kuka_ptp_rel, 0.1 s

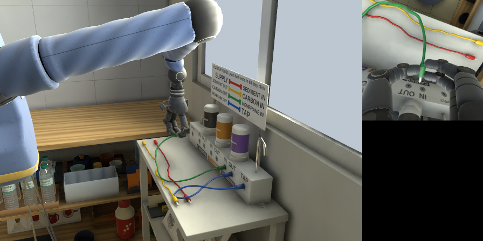R joints 107 21 -113 104 -69 11 79, 729 -13 107, 0 1 -100, -6 100 1, 7, tips 0 -16 158, 15 13 160, -15 13 160. Torso joints 577. Base. Camera 111 -1188 641, 45 83 -33, 88 -48 0

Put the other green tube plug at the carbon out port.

PTP_REL {A1 -1.25, A2 0.09, A3 -0.29, A4 -1.54, A5 0.24, A6 -0.63, A7 1.26}
GRIP(0.0)
